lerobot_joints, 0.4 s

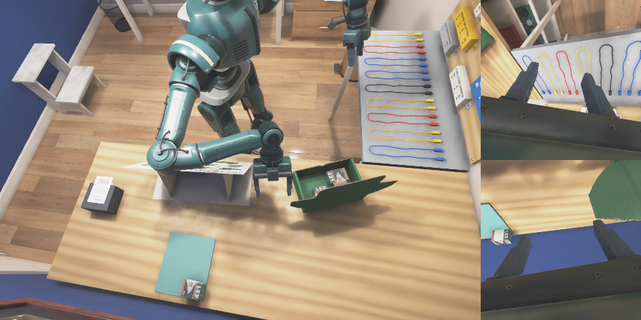R joints 80 73 -82 120 -127 98 -78, 444 -414 230, 31 -47 -83, 84 54 0, 88. L joints 110 57 -109 117 -93 66 -123, 467 201 255, 32 -16 -93, 11 99 -13, 62. Torso joints 485. Base. Camera 552 -628 1035, -30 29 -91, 85 51 -11
{"right_j1.pos": 79.8, "right_j2.pos": 72.8, "right_j3.pos": -82.0, "right_j4.pos": 119.6, "right_j5.pos": -127.0, "right_j6.pos": 97.7, "right_j7.pos": -78.5, "right_grip.pos": 80, "left_j1.pos": 110.4, "left_j2.pos": 56.7, "left_j3.pos": -108.8, "left_j4.pos": 117.3, "left_j5.pos": -93.0, "left_j6.pos": 66.0, "left_j7.pos": -123.3, "left_grip.pos": 56, "t1.pos": 485.4, "forward.pos": 0.0, "left.pos": 0.0, "turn_left.pos": 0.0}

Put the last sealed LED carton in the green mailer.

{"right_j1.pos": 78.5, "right_j2.pos": 81.4, "right_j3.pos": -80.1, "right_j4.pos": 106.5, "right_j5.pos": -126.3, "right_j6.pos": 88.4, "right_j7.pos": -90.5, "right_grip.pos": 80, "left_j1.pos": 110.4, "left_j2.pos": 56.6, "left_j3.pos": -108.8, "left_j4.pos": 117.3, "left_j5.pos": -93.0, "left_j6.pos": 66.0, "left_j7.pos": -123.3, "left_grip.pos": 56, "t1.pos": 485.3, "forward.pos": 0.0, "left.pos": 0.1, "turn_left.pos": 0.0}
